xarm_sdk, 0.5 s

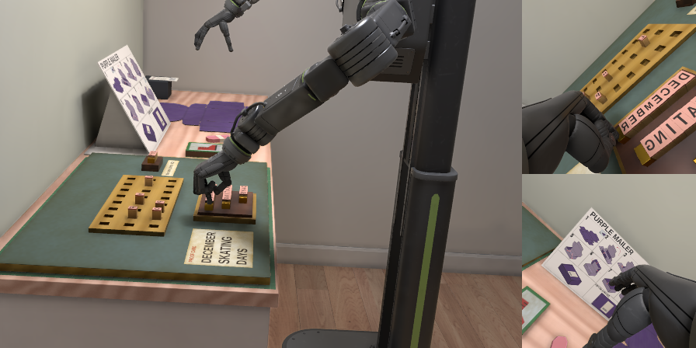R 476 -352 1100, 0 0 -100, 100 0 0, 81, tips 13 -10 103, 18 89 104, 3 90 105, -11 90 102, -24 88 86. L 435 322 859, 0 0 -100, -100 1 0, 0, tips 18 -37 67, 15 -38 104, 5 -37 62, -8 -34 56, -18 -33 50. Base. Camera 359 1654 1343, -2 -95 -30, -100 0 6
right.set_servo_cartesian([475.6, -352.3, 1099.8, -179.9, 0.0, 90.0])
right.set_gripper_position(850)
right.move_thumb(12.5, -10.4, 103.3)
right.move_index(17.7, 89.0, 104.3)
right.move_middle(3.3, 89.6, 105.3)
right.move_ring(-10.5, 89.9, 102.2)
right.move_little(-23.7, 87.8, 85.8)
left.set_servo_cartesian([435.1, 321.6, 859.4, -179.8, 0.0, -90.6])
left.set_gripper_position(0)
left.move_thumb(17.7, -36.9, 67.4)
left.move_index(14.8, -38.2, 103.9)
left.move_middle(5.4, -36.8, 62.5)
left.move_ring(-8.4, -33.6, 55.8)
left.move_little(-18.5, -32.8, 50.0)
base.move(0.0, 0.0, 0.0)

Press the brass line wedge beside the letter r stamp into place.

right.set_servo_cartesian([475.4, -351.9, 1100.4, -179.9, -0.1, 90.0])
left.set_servo_cartesian([419.4, 322.5, 906.7, -179.9, 0.0, -90.6])
left.move_thumb(18.3, -37.8, 67.9)
left.move_index(14.7, -39.8, 104.1)
left.move_middle(5.5, -36.6, 62.8)
left.move_little(-18.6, -32.6, 50.3)
base.move(0.1, -0.2, 0.0)
